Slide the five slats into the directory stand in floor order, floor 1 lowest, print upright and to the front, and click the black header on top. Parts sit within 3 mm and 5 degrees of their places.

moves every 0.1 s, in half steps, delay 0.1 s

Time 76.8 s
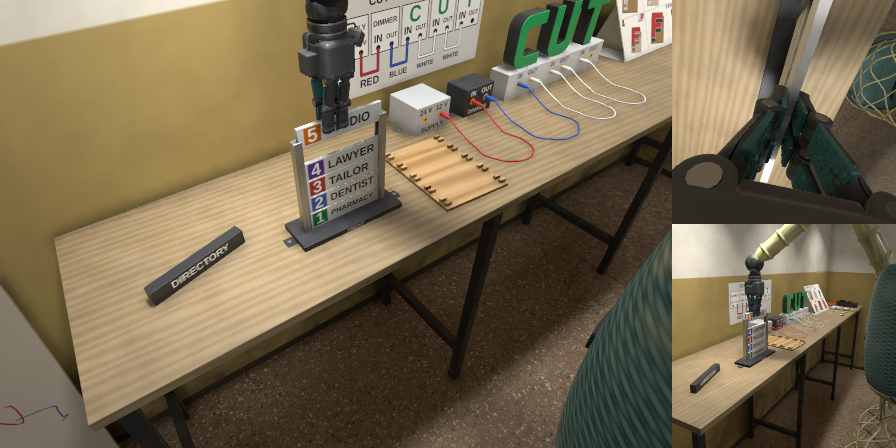C542 R495597425499600499555500416007e571468365

R500528500e484510499
Re488506495
R500502498
hold
hold
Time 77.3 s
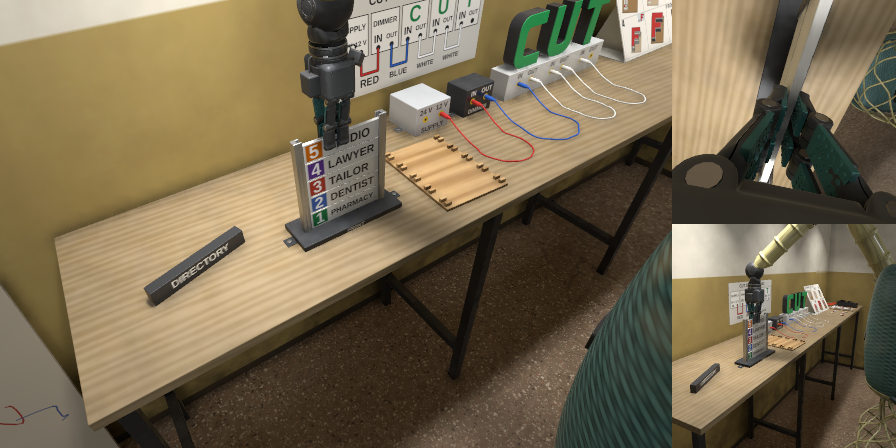C542 R495604425499600500555500416007e567471366

R500502500500500500523
hold
hold
hold
R500494498
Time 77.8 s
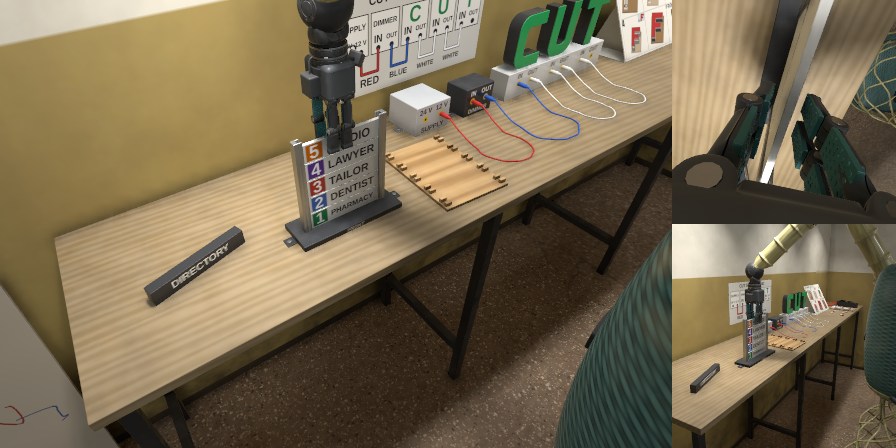C542 R495604425499600500555500416031e567471366

R500470498
R500450500
R500462500e531486514
Re537496547
Re540500559
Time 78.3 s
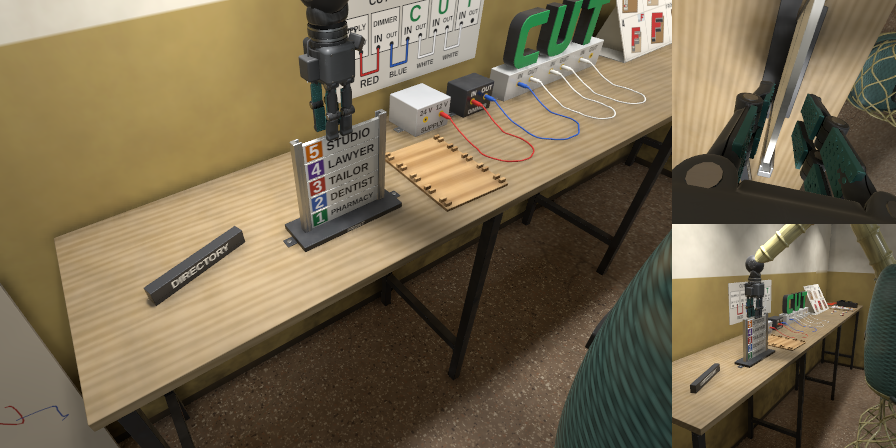C542 R495597424499600500555501416031e572468366

Re539504561
Re539506561
Re539510561
Re537512561
R500502500e537516563
